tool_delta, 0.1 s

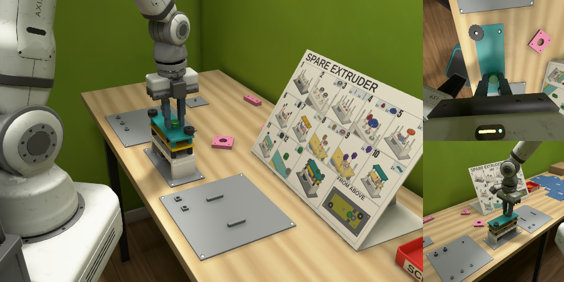R -89 440 902, 0 100 1, 89 -1 45, 23. Base. Camera 568, 0 48 88, 100 0 0

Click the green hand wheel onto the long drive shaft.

R500499510500500500477
